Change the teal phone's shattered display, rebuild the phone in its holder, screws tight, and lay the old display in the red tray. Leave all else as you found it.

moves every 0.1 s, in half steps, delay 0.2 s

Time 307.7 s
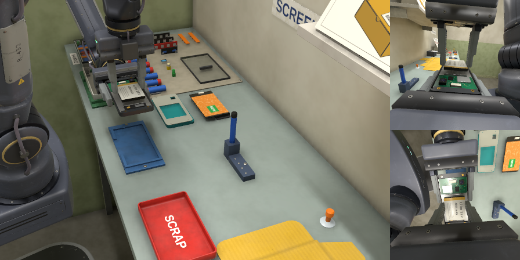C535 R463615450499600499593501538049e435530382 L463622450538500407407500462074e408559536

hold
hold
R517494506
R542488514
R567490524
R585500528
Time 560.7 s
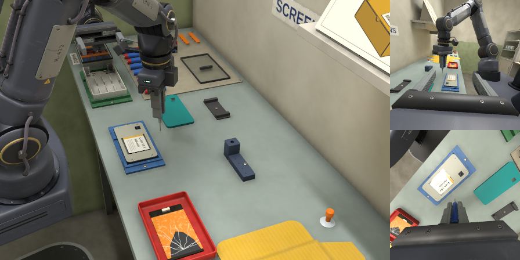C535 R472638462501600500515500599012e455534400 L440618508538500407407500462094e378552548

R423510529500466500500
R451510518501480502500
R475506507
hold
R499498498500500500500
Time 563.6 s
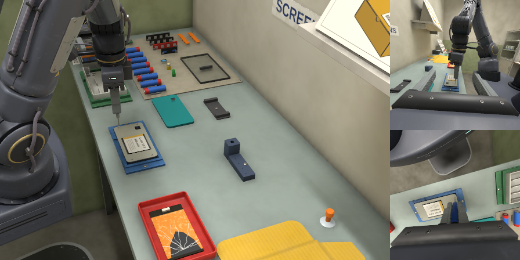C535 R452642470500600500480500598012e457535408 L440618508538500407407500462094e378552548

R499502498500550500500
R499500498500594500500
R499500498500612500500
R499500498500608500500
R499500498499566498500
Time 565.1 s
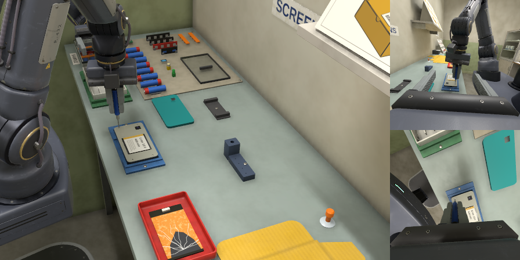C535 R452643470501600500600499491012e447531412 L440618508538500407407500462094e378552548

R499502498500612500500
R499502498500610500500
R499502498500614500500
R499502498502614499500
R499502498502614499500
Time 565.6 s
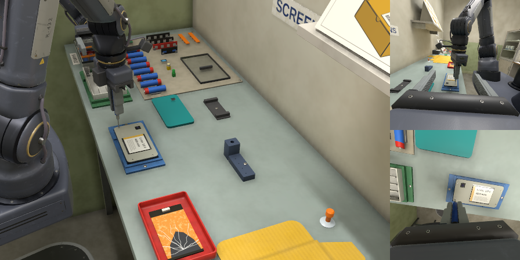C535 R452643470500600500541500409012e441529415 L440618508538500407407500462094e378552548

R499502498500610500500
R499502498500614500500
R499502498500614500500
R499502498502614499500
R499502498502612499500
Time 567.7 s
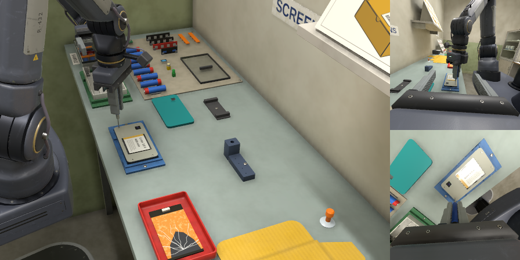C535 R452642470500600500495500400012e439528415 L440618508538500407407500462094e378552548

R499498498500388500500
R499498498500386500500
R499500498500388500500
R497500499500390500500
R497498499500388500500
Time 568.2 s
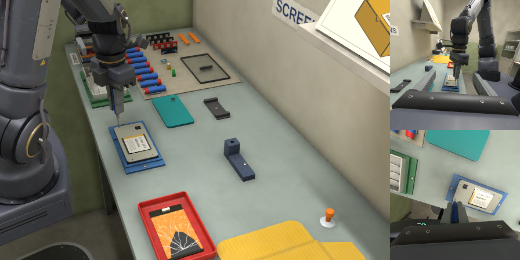C535 R452642470500600500585500448012e445530413 L440618508538500407407500462094e378552548

R499498496500388500500
R499500496500388500500
R499500498500386500500
R497500499500386500500
R497498499500388500500
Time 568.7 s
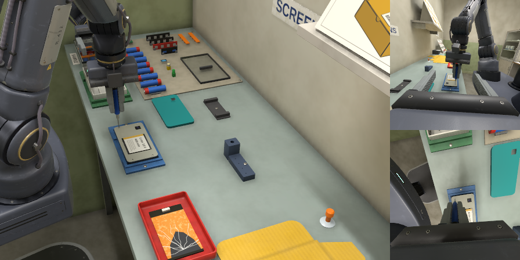C535 R452642470500600500587500550012e451532410 L440618508538500407407500462094e378552548

R499498496500386500500
R499500496502390499500
R499500498502396499500
R499502498500436500500
R499506498500486500500
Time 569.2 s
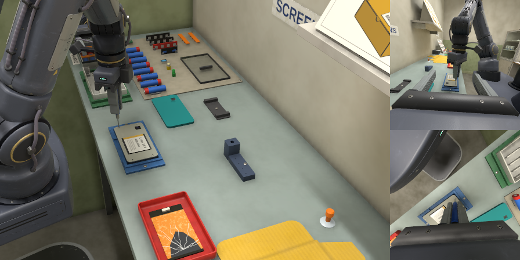C535 R451642470500600500499500600012e457535408 L440618508538500407407500462094e378552548

R499504498500544500500
R499504498500590500500
R499504498500612500500
R499504498500616500500
R499504498500616500500
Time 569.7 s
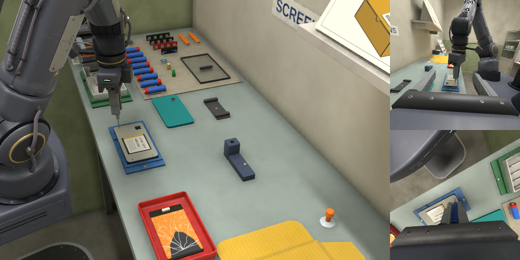C535 R452643470500600500524500597012e454534409 L440618508538500407407500462094e378552548

R499504498500616500500
R499504498500614500500
R499504498500618500500
R499504498500616500500
R499504498500614500500e474490516
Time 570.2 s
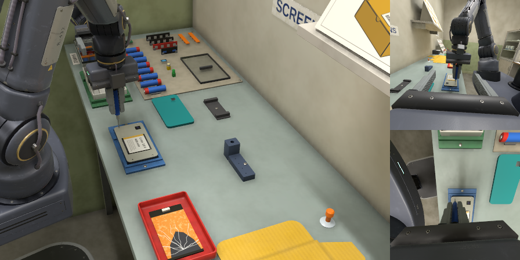C535 R452643470500600500597500525012e448531412 L440618508538500407407500462094e378552548

R499504498500614500500
R499504498500614500500
R499504498502614499500
R499504496502616499500
R499504498501614502500
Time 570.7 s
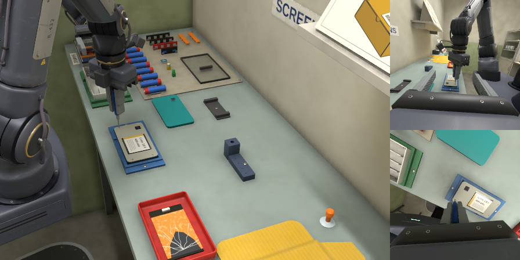C535 R452643470500600500568499427012e442529415 L440618508538500407407500462094e378552548

R499504498501618502500
R499502498500616500500
R497502497502614499500
R497504497502614499500
R499504496500618500500
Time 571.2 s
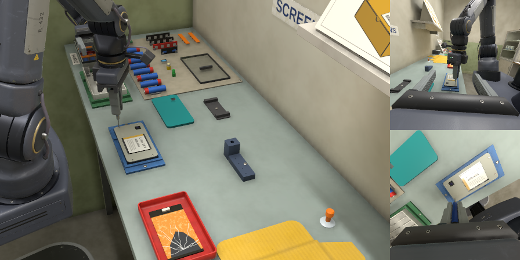C535 R452643470500600500470500405012e435528418 L440618508538500407407500462094e378552548

R499502498500614500500
R497502499500608500500
R499502498500570500500
hold
R499502498502506499500
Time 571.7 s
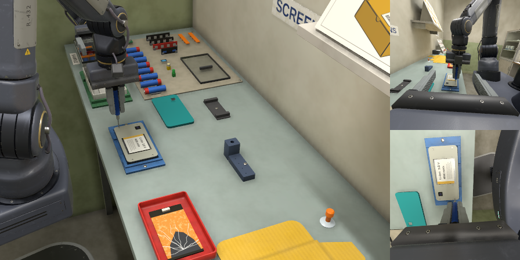C535 R452643470500600500403500474012e427527422 L440618508538500407407500462094e378552548

hold
hold
R499500498
R499496498500494500500
R499496498500454500500
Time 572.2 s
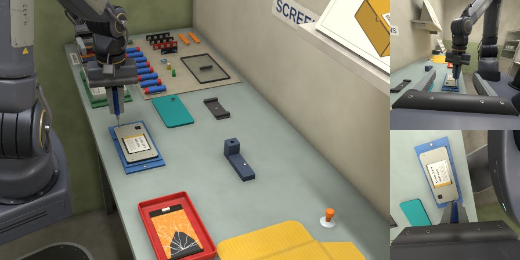C535 R452643470500600500402500479012e427527421 L440618508538500407407500462094e378552548

R499496498500412500500
R499498498500394500500
R499498498500390500500
R499498498500388500500
R499500498501388502500
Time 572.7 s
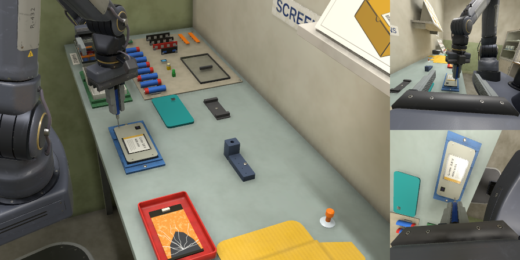C535 R452642470500600500445500417012e433527418 L440618508538500407407500462094e378552548

R499500498501388502500
R499498498500390500500
R497498499500388500500
R498500501500390500500
R500500500500388500500
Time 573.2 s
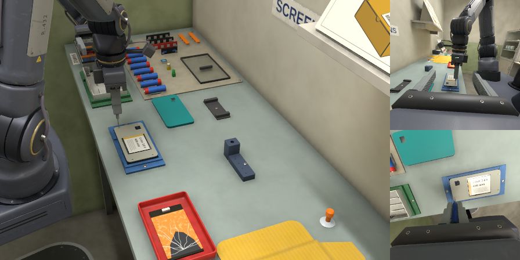C535 R452642470500600500546500411012e441529414 L440618508538500407407500462094e378552548

R499500498500386500500
R499498496502388499500
R497498497502390499500
R497500499500388500500
R499500498500386500500
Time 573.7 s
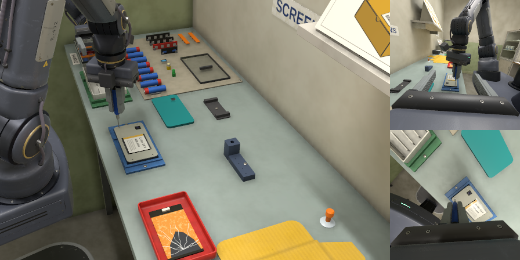C535 R452642470500600500600500498012e447531412 L440618508538500407407500462094e378552548

R499498498500390500500
R497498497500390500500
R499500498500388500500
R499500498500388500500
R499498496502390499500
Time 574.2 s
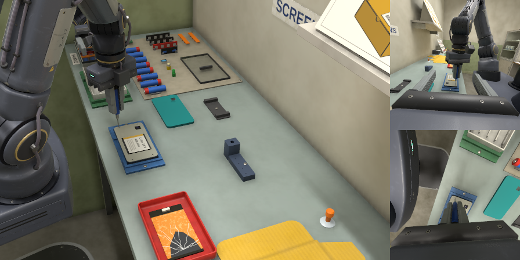C535 R451642470500600500549500587012e453533410 L440618508538500407407500462094e378552548

R499500496502394499500
R499504498500434500500
R499506498500486500500
R497504499500544500500
R497504499500590500500
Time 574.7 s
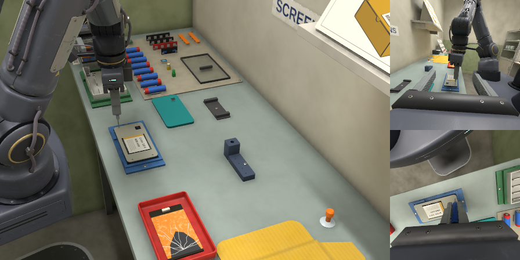C535 R451643470500600500482500598012e457535409 L440618508538500407407500462094e378552548

R497504499500612500500
R499504498500616500500
R499504498500616500500
R499504498500616500500
R499504498500616500500
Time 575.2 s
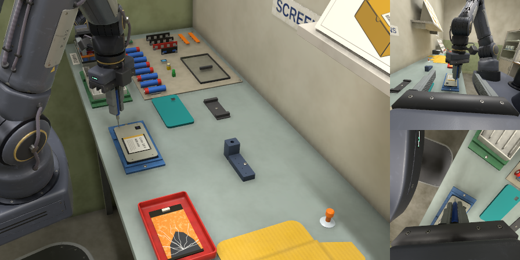C535 R451643470500600500570500571012e451532411 L440618508538500407407500462094e378552548

R499504498500614500500
R499504498500614500500
R499504498500616500500
R499504496503616501500
R499504496502614499500
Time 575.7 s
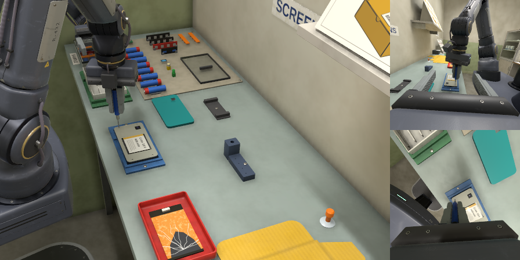C535 R452643470500600500596500472012e446530413 L440618508538500407407500462094e378552548

R499504498500614500500e470494518
R499504498501616502500
R499504496501616502500
R499504496500614500500
R499504496500614500500
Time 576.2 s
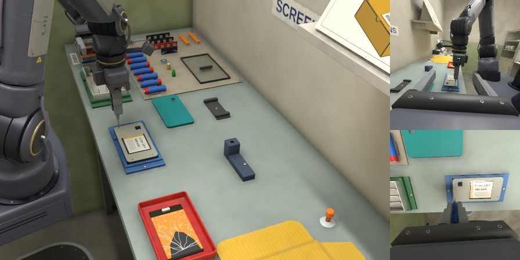C535 R452643470500600500522500402012e438529416 L440618508538500407407500462094e378552548

R499504496500616500500
R499502496500618500500
R497502497500614500500
R497504497500616500500
R497502497500610500500
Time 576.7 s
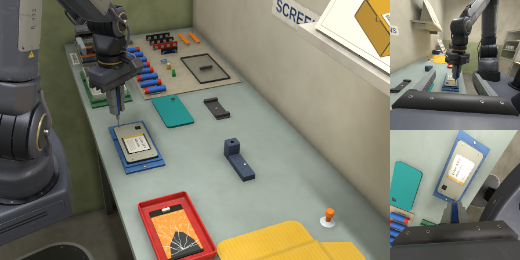C535 R452643470500600500425500434012e431527419 L440618508538500407407500462094e378552548

R499502498500570500500
hold
hold
hold
R499498498
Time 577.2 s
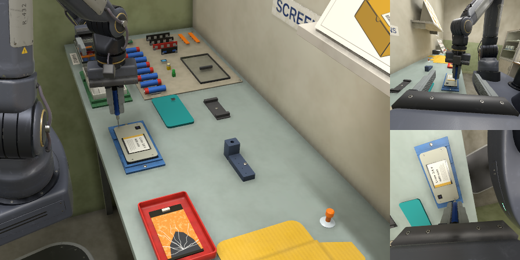C535 R452643470500600500402500479012e426527422 L440618508538500407407500462094e378552548

R499496496502496499500
R499496496502456499500
R499496498500410500500
R500498500500390500500
R500498500500388500500
R499498498500390500500
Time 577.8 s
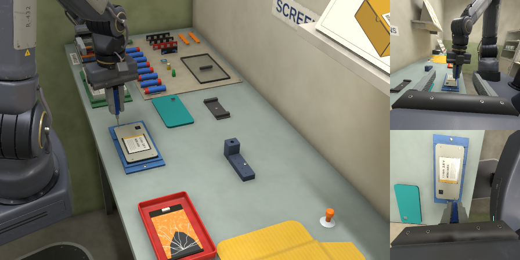C535 R452642470500600500429500430012e431527419 L440618508538500407407500462094e378552547

R499500498500388500500
R499500498500388500500
R499498498500388500500
R499498498500390500500
R499500498500386500500
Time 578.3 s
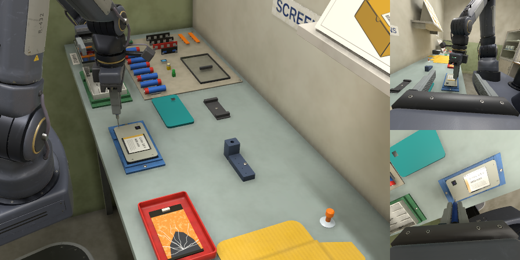C535 R452642470500600500526500403012e439528415 L440618508538500407407500462094e378552547

R497500499500388500500
R497498499500386500500
R499498498500388500500
R499500498500388500500
R497500499500390500500
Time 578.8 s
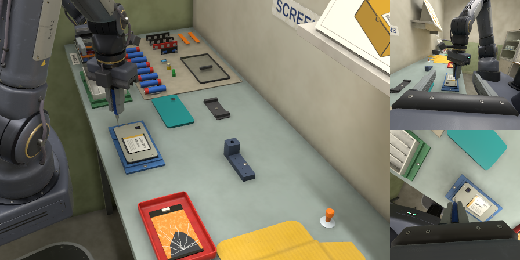C535 R452642470500600500597500478012e445530412 L440618508538500407407500462094e378552547

R497500499500386500500
R499498496500388500500
R499498496502386499500
R499500498502388499500
R499500498500390500500
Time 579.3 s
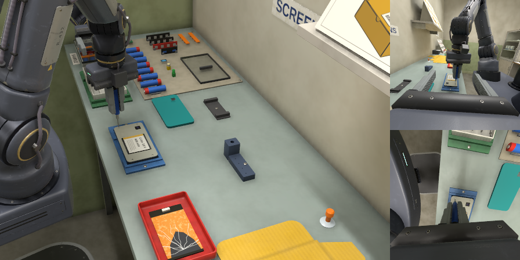C535 R451642470500600500566500575012e451532410 L440618508538500407407500462094e378552547

R499500498500390500500
R499500496500394500500
R499502496500434500500
R499506498502484499500
R497504499502544499500
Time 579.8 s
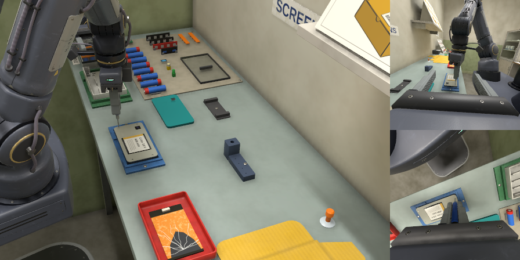C535 R451643470500600500481500598012e456535409 L440618508538500407407500462094e378552547

R497504499500590500500
R497504499498612501500
R499504498501616502500
R499504498501616502500
R499504498500616500500
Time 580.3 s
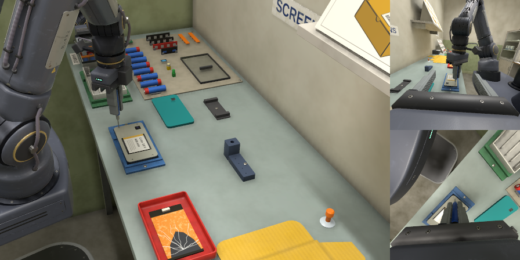C535 R451643470500600500553500585012e452533410 L440618508538500407407500462094e378552548

R499504498500616500500
R499504498500616500500
R499504498500614500500
R499504498500616500500e474492516
R499504498501614502500
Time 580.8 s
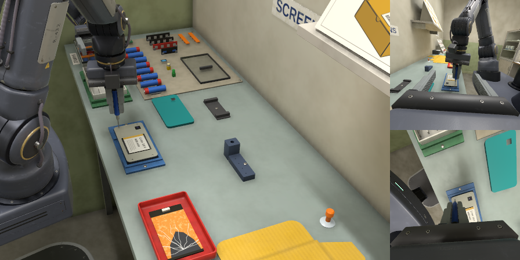C535 R452643470501600500600499493012e446531413 L440618508538500407407500462094e378552548

R499502498501616502500
R499502498500614500500
R499504496500616500500
R499502496500616500500
R499502496500618500500
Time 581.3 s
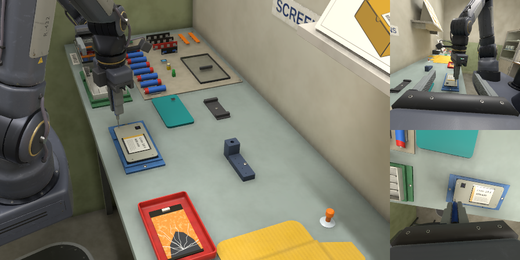C535 R452643470500600500543500410012e440529415 L440618508538500407407500462094e378552548

R499502496500614500500
R499502496500616500500
R499502496500616500500
R499502496500614500500
R497502497500614500500e462498525
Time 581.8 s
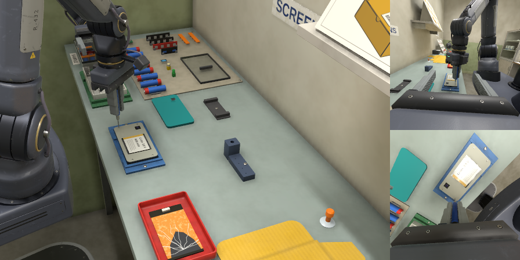C535 R452643470500600500440500420012e432528419 L440618508538500407407500462094e378552548

R497502499500608500500
R499502498500566500500
hold
hold
hold
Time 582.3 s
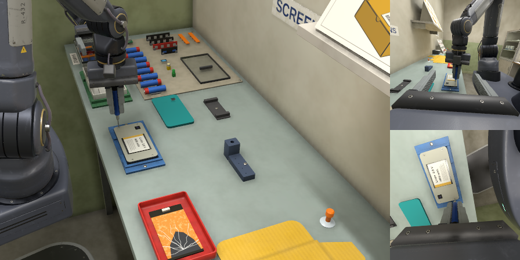C535 R452643470500600500402500479012e425527423 L440618508538500407407500462094e378552548

R499498498
R499496498502494499500
R499496496500454500500
R499496496500412500500
R500498500500392500500
R500500500500388500500
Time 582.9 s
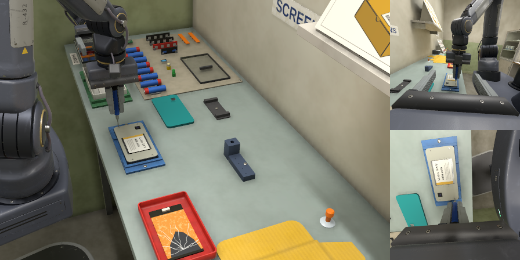C535 R452642469500600500415500447012e428527420 L440618508538500407407500462094e378552548

R499498498500388500500
R499498498502386499500
R499498498500388500500
R499498498500390500500
R499500498500386500500
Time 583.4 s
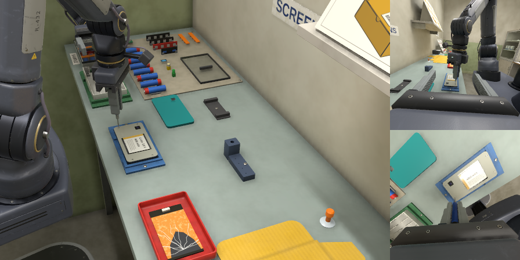C535 R452642470500600500505500400012e437528416 L440618508538500407407500462094e378552548

R497500499500386500500
R497500499500388500500
R499498498500388500500
R499498498500388500500
R499500498500388500500
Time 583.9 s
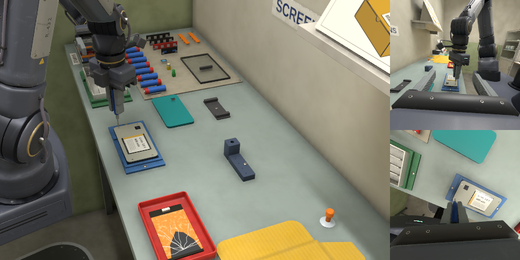C535 R452642470500600500590500457012e443530413 L440618508538500407407500462094e378552548

R497500499500388500500
R497498499500388500500
R499498498500388500500
R499500496500388500500
R497500497502388499500
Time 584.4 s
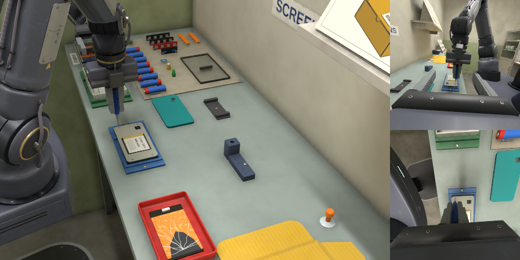C535 R451642470500600500581500558012e449532411 L440618508538500407407500462094e378552548

R499500498502388499500
R499498498500386500500
R499500498500394500500
R499504496500438500500
R499506496500486500500
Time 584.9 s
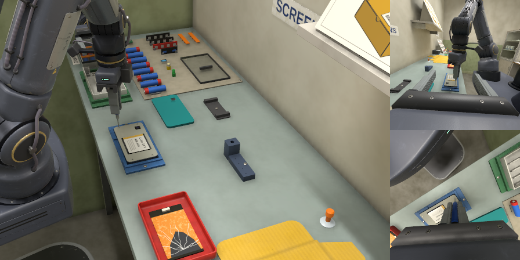C535 R451642470500600500490500599012e455534409 L440618508538500407407500462094e378552548

R497504499500544500500
R499504498500590500500
R499504498500610500500
R499504498500616500500
R499504498500616500500
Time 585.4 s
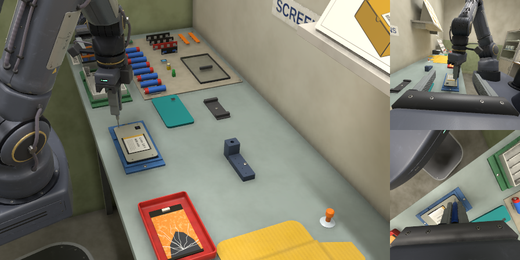C535 R451643470500600500534500594012e453533410 L440618508538500407407500462094e378552548

R499502498500618500500
R499502498500616500500
R499504498500614500500e473490514
R499502498500614500500
R499502498500614500500
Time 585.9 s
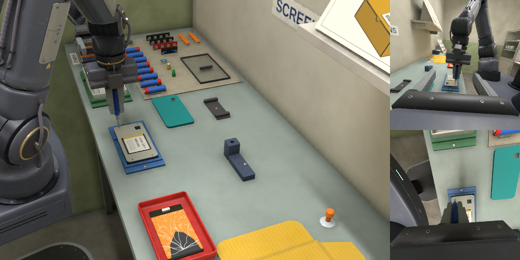C535 R451643470500600500599500514012e446531413 L440618508538500407407500462094e378552548

R499502498501616502500
R499502496501614502500
R499502496500616500500
R499502496500616500500
R499502496500616500500
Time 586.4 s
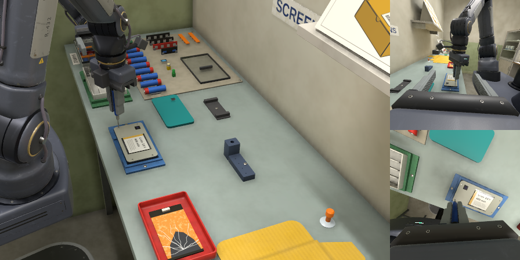C535 R452643470500600500560500420012e440529415 L440618508538500407407500462094e378552548

R499502496500618500500
R499502496500616500500
R499502496501618502500
R499502496501618502500
R499502496500616500500
